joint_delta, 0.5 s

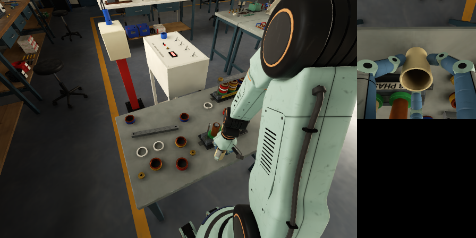R joints 27 18 138 12 18 -98, 270 -149 60, -1 1 -100, 50 87 0, 38, tips 0 -27 146, 24 13 146, -23 13 146. Torso joints 282. Base. Camera 43 178 709, 59 -27 -76, -42 -91 0

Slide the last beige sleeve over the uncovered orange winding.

R500391415441693565485t500511496i485492493m516491493
